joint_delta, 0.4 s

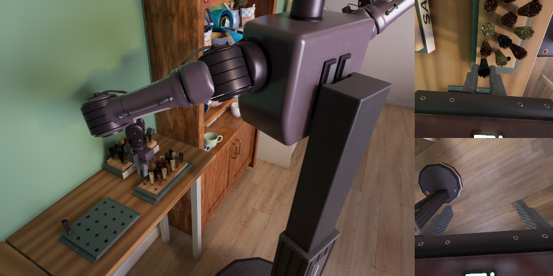R joints 38 141 -50 108 -77 36 76, 192 -590 490, 0 0 -100, 0 -100 0, 110. L joints 58 48 -88 79 -64 -16 50, 469 285 99, 0 0 -100, -92 -39 0, 18. Torso joints 937. Base. Camera -357 597 839, 65 -51 -56, -61 -79 1

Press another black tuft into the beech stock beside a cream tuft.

L485485495473523500485482 B500500500
